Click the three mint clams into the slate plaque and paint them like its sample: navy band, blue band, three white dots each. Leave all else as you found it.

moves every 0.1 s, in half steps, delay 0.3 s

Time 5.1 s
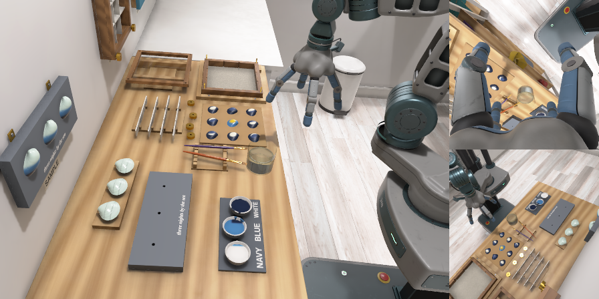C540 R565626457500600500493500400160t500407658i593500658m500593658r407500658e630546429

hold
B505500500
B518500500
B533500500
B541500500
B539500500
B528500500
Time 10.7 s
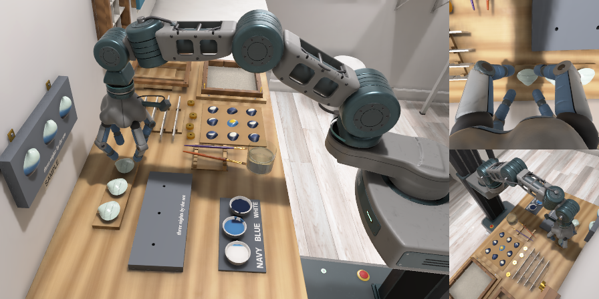C540 R452647422500600500427500432058t500462657i539500658m500539658r461500658e523569415

R487542489500498500500
R495544497
R500536500
R500528500
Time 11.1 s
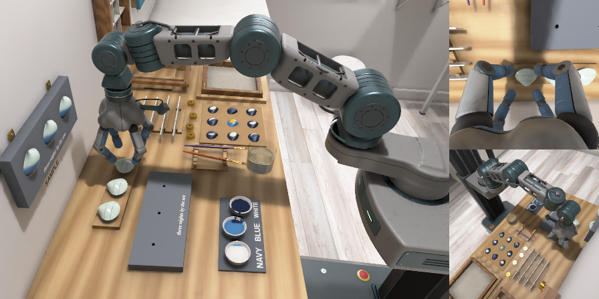C540 R451650420501600500428500431058t500462657i539500658m500539658r461500658e521572414

R500516500
hold
hold
Rt500505500i494500500m500494500r506500500
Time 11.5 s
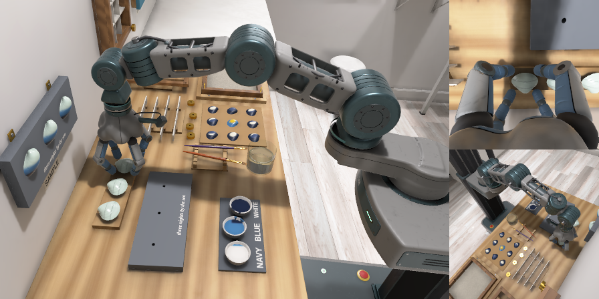C540 R450658420500600500428500431058t500462657i539500658m500539658r461500658e520576414

hold
Rt500505500i494500500m500494500r506500500
Rt500505500i494500500m500494500r506500500
Rt500505500i494500500m500499500r506500500
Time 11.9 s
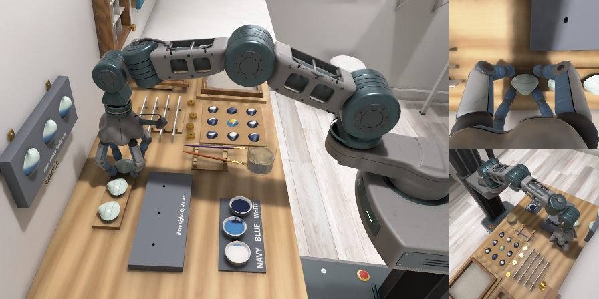C540 R450659420500600500428500431053t500464657i536500658m500536658r464500658e520576414

Rt500505500i499500500r501500500
Rt500501499i496500498m500495498r504500498
Rt500504498i491500496m500489496r509500496
Rt500505498i488500496m500487496r512500496
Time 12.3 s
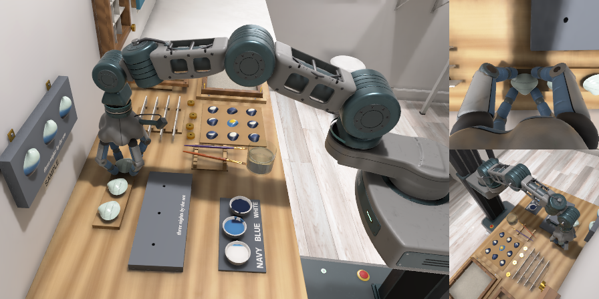C540 R450658420500600500428500431045t500470658i532500658m500533658r468500658e520576414

Rt500505498r511500496
hold
Rt500505498
hold
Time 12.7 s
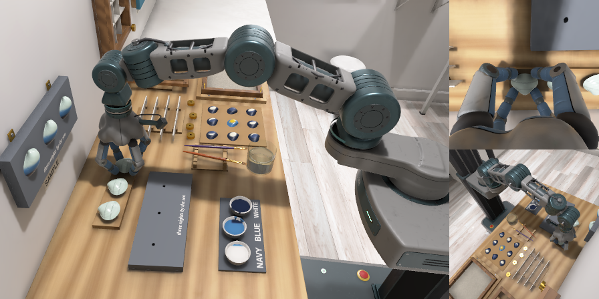C540 R450659420500600500428500431042t500470657i531500658m500532658r469500657e520576414

R500498500
R500484500
R501468498
R514454482
R529452461
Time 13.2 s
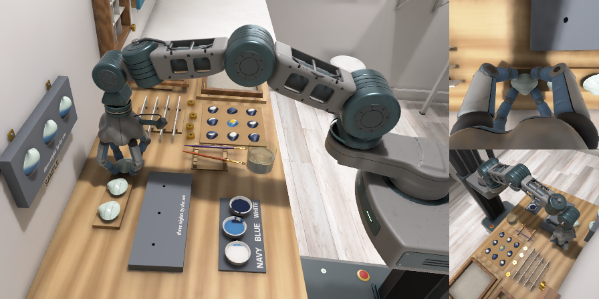C540 R450658420500600500428500431042t500470657i531500658m500532658r469500657e520576414

R548468438500498500500
R559490423
R563504417e542446471
R563506417500500500500
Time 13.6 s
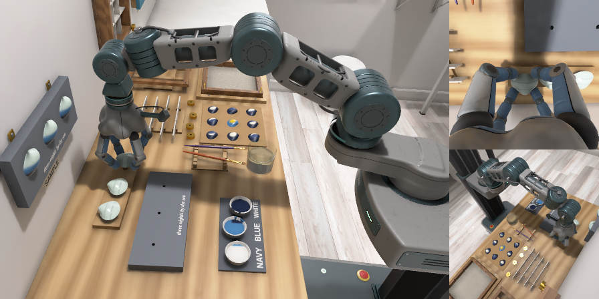C540 R453650416500600500428500431042t500470657i531500658m500532658r469500657e523567412

R566508419
R562510420
R553512433
R539510451
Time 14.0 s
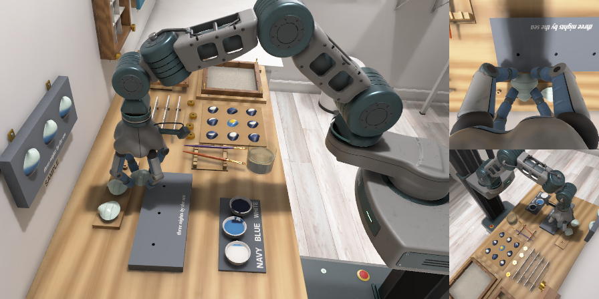C540 R466650399499600500428500430042t500470657i531500658m500532658r469500657e532555405

R520504474
R506500490
hold
hold
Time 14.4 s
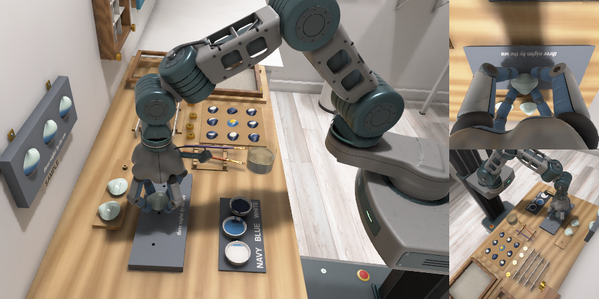C540 R477652384499600500428500430042t500470657i531500658m500532658r469500657e538549399

R500500500
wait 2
R496514499
R494528500
R496528499
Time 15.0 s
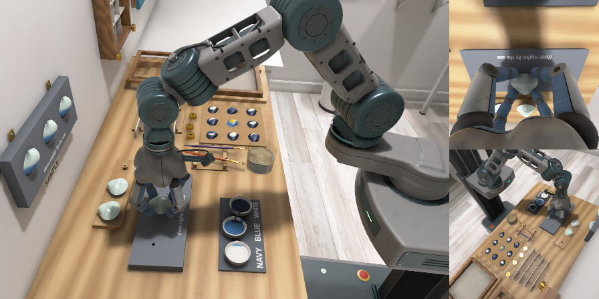C540 R478652383500600500429500430042t500470657i531500658m500532658r469500657e538549398

R498518501t500504499i492501497m500492497r507501497
R500508500t500501499i497500499m500497499r503500499
Rt500499500i501500500m500501500r499500500
Rt500497500i503500500m500503500r497500500
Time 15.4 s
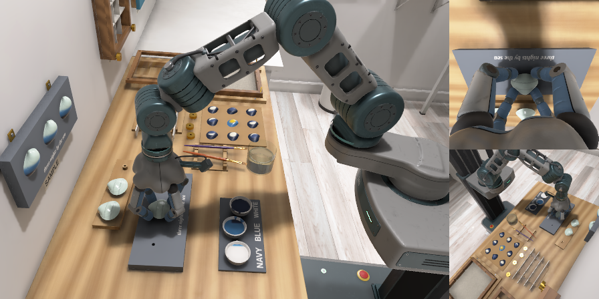C540 R477656383500600500429500430042t500470657i531500658m500532658r469500657e536551398

Rt500495500i506500500m500505500r495500500
Rt500494500i507500500m500506500r494500500
Rr496500500
Ri505500500m500504500r497500500
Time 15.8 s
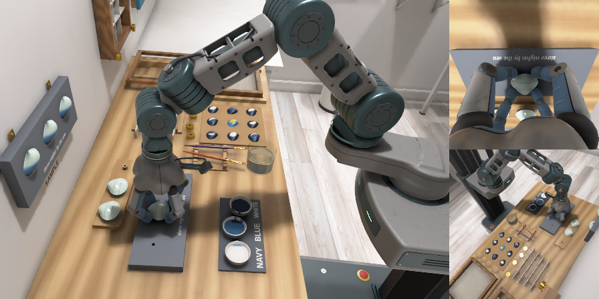C540 R477657383500600500429500430047t500468657i533500658m500534658r467500658e535551398

Rm500503500
Rr499500500
hold
hold
R498488501t500511500i489500500m500489500r512500500
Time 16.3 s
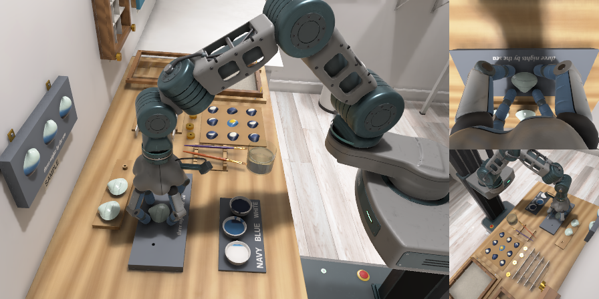C540 R477657383500600500429500430057t500463657i539500657m500539657r462500657e535551397

R498474501500502500500m500488500
R494476500500508500500t500510500i488500500m500488500r511500500
R491484498500510500500i495500500m500495500
Ri495500500m500496500
R498498501500502500500t500503499i495500498m500494498r506500498
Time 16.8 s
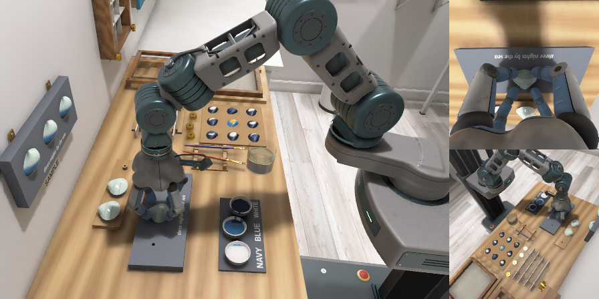C540 R477654383499600500428500431039t500472657i531500657m500530658r472500658e536550398

Rt500510496i485500493m500484493r516500493
Rt500509500i491500500m500490500r510500500
Rt500508502i493500502m500492502r507500502
Rt500502502i496500503m500500503r498500503
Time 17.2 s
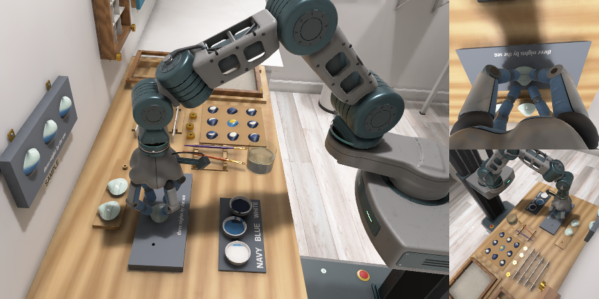C540 R476653383500600500425500434028t500476657i524500656m500524657r477500657e536550397

Rt500503501i498500502m500498502r501500502
Rt500505498i495500497m500494497r506500497
Rt500514492i482500488m500479488r521500488
R500506500t500500501i499500500m500500501r500500501
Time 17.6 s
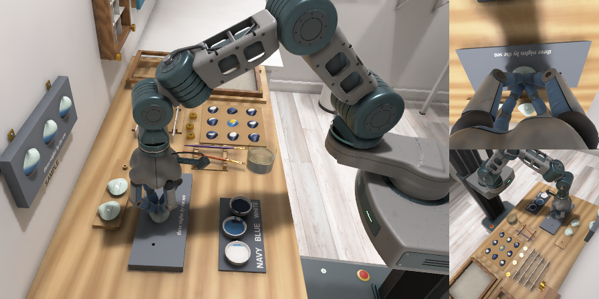C540 R476653383500600500425500434011t500485657i515500657m500515657r485500657e536550397

R500518500t500498502m500503502r498500502
R500526500
R502530501i500500501
R502534501
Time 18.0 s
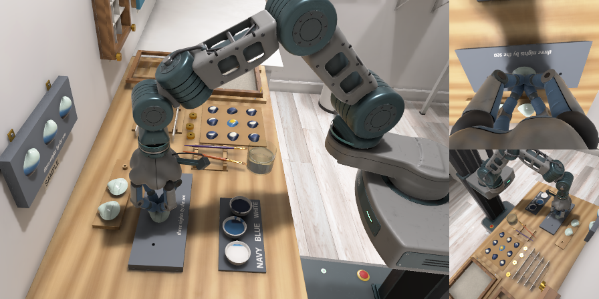C540 R476654383500600500425500434005t500488657i512500656m500512657r488500657e536550397

Rm500503502
Rm500504503
Rt500499500
Rr500500501
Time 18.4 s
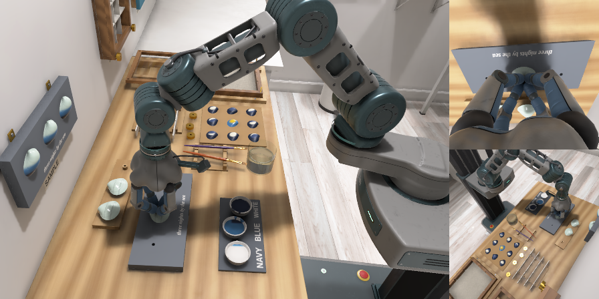C540 R476654383498600500425498434005t500487657i514500658m500511656r487500657e535551397

R502524501m500505504
R502510501
R502496501m500506504
R502482501
R490476501t500488500i512500500m500517502r488500500
R471482499t500476500i524500500m500523499r476500499
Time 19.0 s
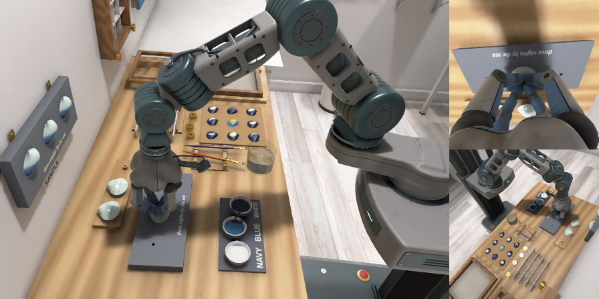C540 R476654383498600500425499434005t500486657i514500658m500511656r487500658e536551397

R450492498499498498500t500478500i523500500m500520498r477500499
R431492497500496500500
R421488498t500495500r493500500
R419488498500496500500
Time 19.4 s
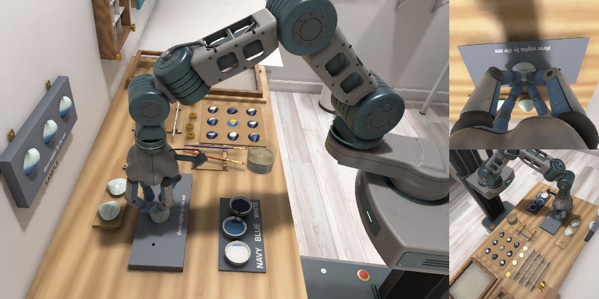C540 R473651383500600500425500434032t500475658i523500658m500526660r477500658e535551397

R427492498
R444494498501498502500
R465494499
hold
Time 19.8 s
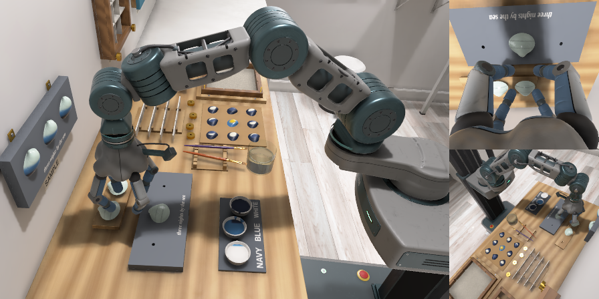C540 R457648382501600500427500432057t500462658i538500658m500538658r462500657e525563394

hold
R500500500
hold
hold
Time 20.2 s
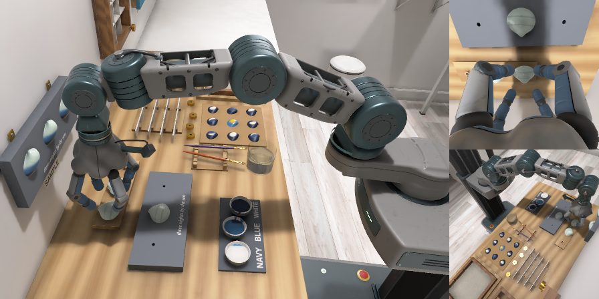C540 R449647382500600500427500431058t500461658i538500658m500538658r462500658e520572392

hold
R500516500
R500534500
R500544500500498500500
R500544500
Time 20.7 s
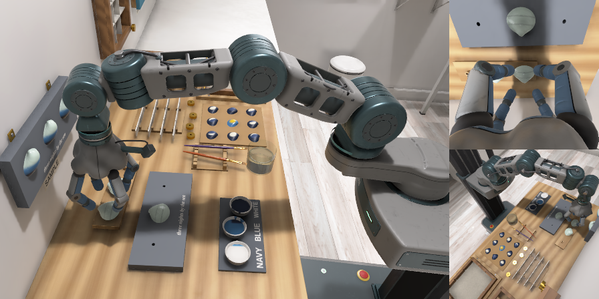C540 R449647382500600500427500431058t500461658i538500658m500538658r462500658e520572392

R500536500
R500526500
R500512500
hold
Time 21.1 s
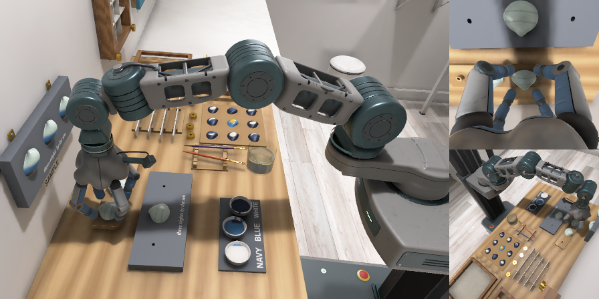C540 R449655382500600500428500431058t500461658i538500658m500538658r462500658e519575392

hold
Rt500505500i494500500m500494500r505500500
hold
Rt500505500i494500500m500494500r505500500
Rt500505500i494500500m500494500r505500500
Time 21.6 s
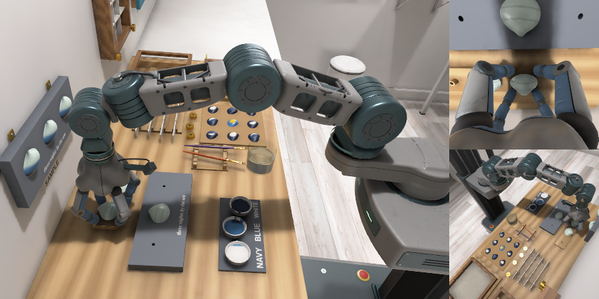C540 R449659382500600500428500431058t500461658i538500658m500538658r462500658e519576392

Rt500505500i494500500m500494500r505500500
Rt500503500i499500500m500499500r501500500
Rt500503499i494500498m500494498r506500498
Rt500506497i489500495m500489495r510500496
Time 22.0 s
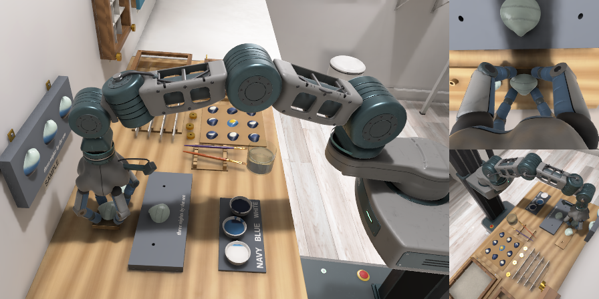C540 R449659382500600500428500431046t500467658i532500658m500532658r467500658e519576392

Rr511500496
hold
hold
R500484500
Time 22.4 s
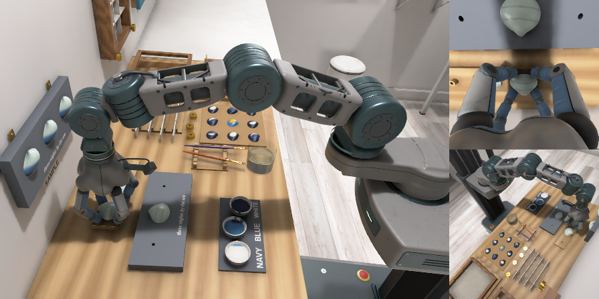C540 R449659382500600500428500431043t500469658i531500658m500531658r468500658e519576392

R504468499
R519454487
R538452472
R561468455
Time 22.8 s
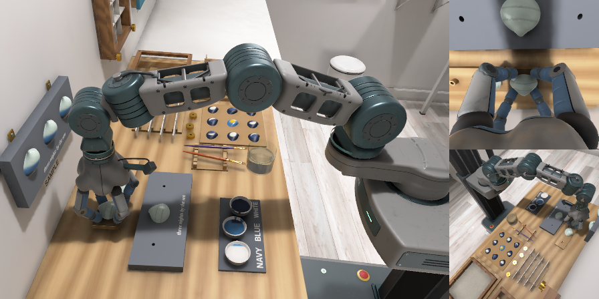C540 R449658382500600500428500431043t500469657i530500657m500531657r468500658e519576392

R579492444499498498500e546436488
R586508441e546446486
R582512442500498500500e543456483
R570512451
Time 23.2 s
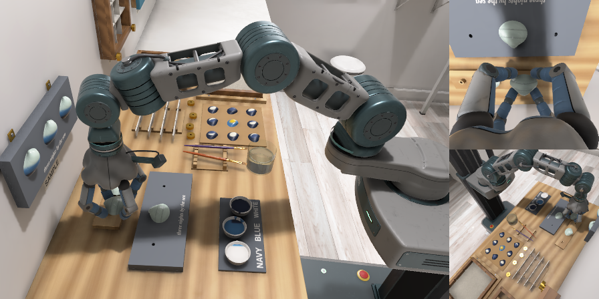C540 R455650378499600500428499431043t500469657i530500657m500531657r468500658e525563390

R553510464
R528506480
hold
hold
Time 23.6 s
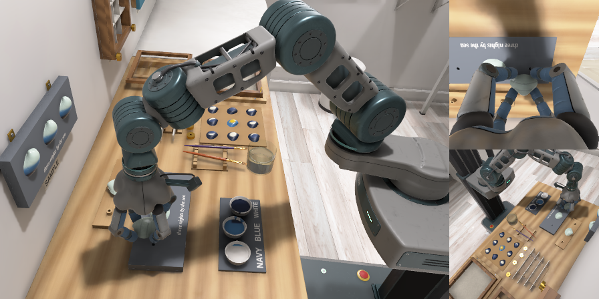C540 R474651364499600500429499430042t500469657i530500657m500531657r468500658e535553387

R498500501499500498500
hold
hold
R500514500500496500500
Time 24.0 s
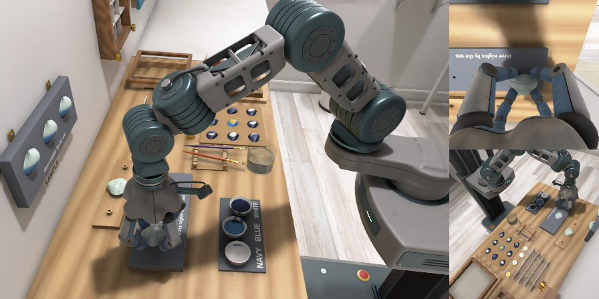C540 R477652362499600500429499430042t500469657i530500657m500531657r468500658e536552386

R500526500
R500526500
R500516500500498500500t500504499i493500498m500493498r508500497
R500508500t500501499i498500499m500498499r503500499
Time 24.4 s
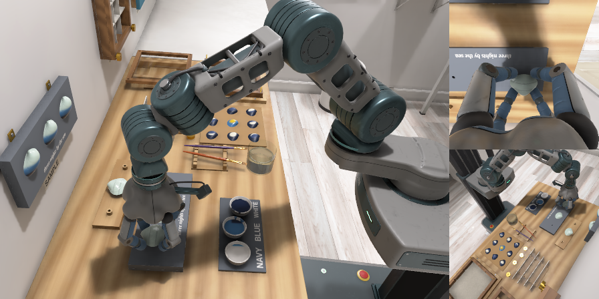C540 R477653362500600500430500429042t500469657i530500657m500531657r468500658e535553386

Rt500499500i501500500m500501500r499500500
R500502500t500497500i503500500m500503500r496500500
Rt500495500i505500500m500505500r494500500
Rt500494500i506500500m500506500r494500500
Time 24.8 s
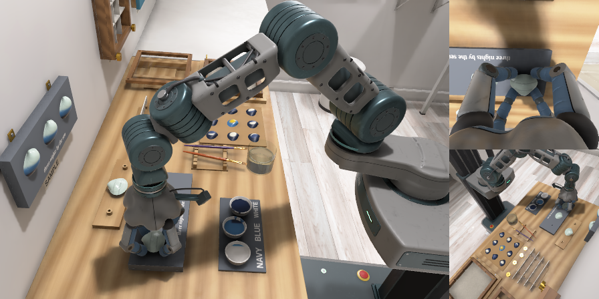C540 R477657362500600500431500428043t500469657i531500658m500531657r468500657e534555385

Rt500497500i506500500m500506500r495500500
Ri505500500m500505500r496500500
Ri504500500m500504500
hold
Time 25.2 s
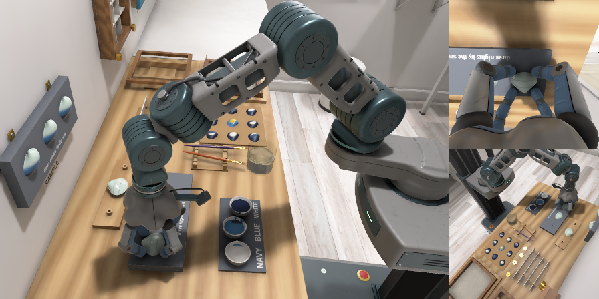C540 R477657361500600500431500428052t500464657i535500657m500535657r464500657e534555385

Ri501500500m500501500r499500500
Rt500503499i494500499m500494499r506500499
Rt500506498i489500497m500490497r510500497
R500500500t500509498i485500496m500485496r515500496
R500488500t500519492i471500487m500471487r529500487
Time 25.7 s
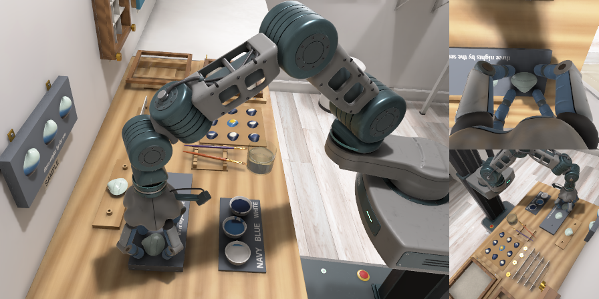C540 R477657362500600500431500428058t500463657i540500657m500539657r461500657e534555385

R498478501t500529485i459500474m500459474r541500474
R496478501500504500500t500497504i505500505m500511505r489500505
R492482500500506500500t500489509i515500512
R492490500t500489508
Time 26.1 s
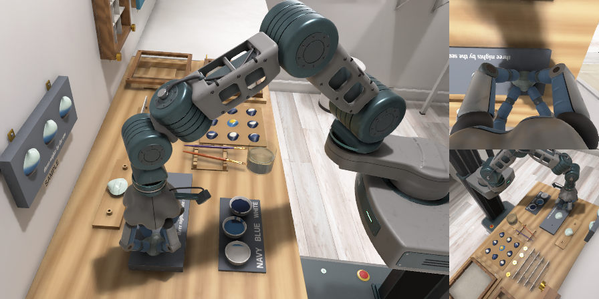C540 R477656361500600500431500428020t500479651i516500649m500517650r483500650e534554385

Rt500505498i493500497m500489497r510500497
R500500500t500522488i469500480m500462480r538500480
Rt500505501i497500501m500494501r506500501
Rt500502505i502500507m500500506r500500506
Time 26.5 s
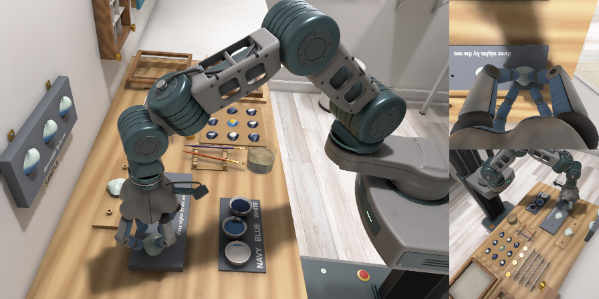C540 R476653362500600500429500430038t500475657i523500657m500531657r469500657e535553386

Rt500500506m500501507r497500508
Rt500501502i502500504m500501503r498500504
Rt500502500i499500501m500497501r502500501
Rt500508496i489500495m500490495r510500495
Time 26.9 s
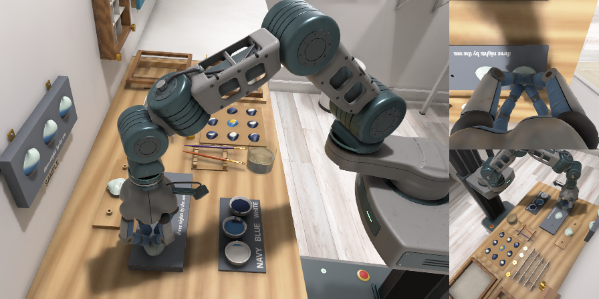C540 R476653361500600500429500430013t500484657i514500656m500517656r484500656e535553385

R500502500t500501499i498500499m500499499r501500499
R500512500t500499501i501500501m500500501r500500501
R500522500i502500501
R500526500
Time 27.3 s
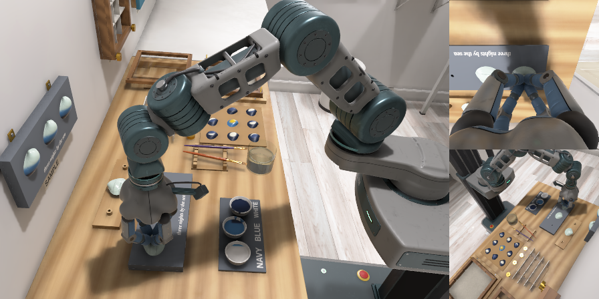C540 R476653362500600500429500430004t500489656i511500657m500512656r488500656e535553385

R502532501
R502534501
hold
Rm500501501
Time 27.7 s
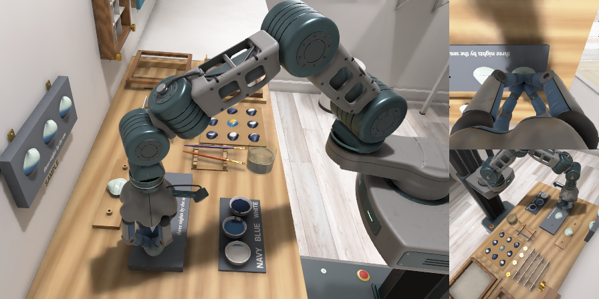C540 R476654361499600500429499430007t500486658i513500658m500512657r487500658e534554385

Rt500501500
R502532501
R502518501t500501499
R502504501r501500500
R502490501
R499478504t500494500i506500500m500508501r494500500
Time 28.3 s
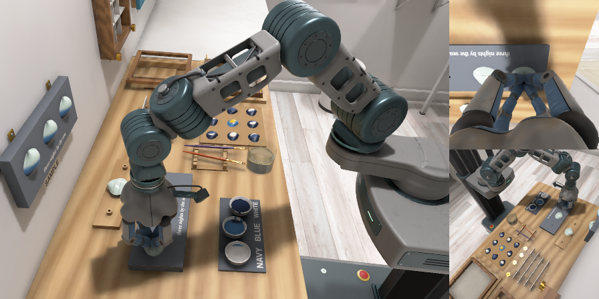C540 R476654361498600500429499430007t500486658i513500657m500513657r487500657e534554385

R484478525t500482500i518500500m500519500r482500500
R469488547t500476501i524500500m500524500r475500500
R454494570500502500500
R444492581t500490500
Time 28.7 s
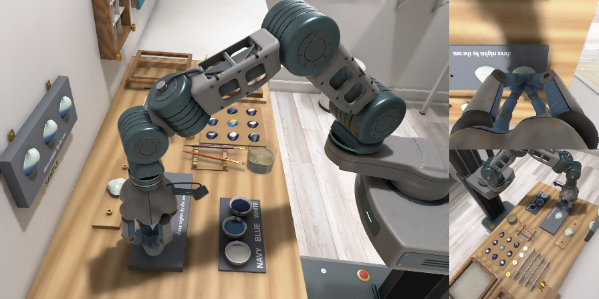C540 R476652362500600500429500430010t500486657i514500658m500515658r486500658e535553386

R442492587
R442492587i502500500
R442492587
R445492582
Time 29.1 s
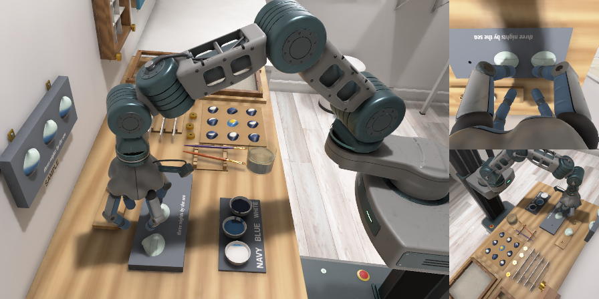C540 R467650375500600500428500430056t500463658i536500658m500537658r463500658e531556392

R454494570501502502500
R464496553
R480496528
hold
